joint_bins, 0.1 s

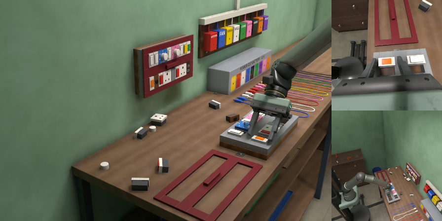R joints 38 40 24 103 29 57 -127, 531 -31 62, 0 66 -76, 100 0 0, 54. Torso joints 434. Base. Camera 199 909 546, 55 -74 -39, -81 -59 -1

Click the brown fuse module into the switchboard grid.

128 124 127 126 127 133 133 126 128 128 128 128
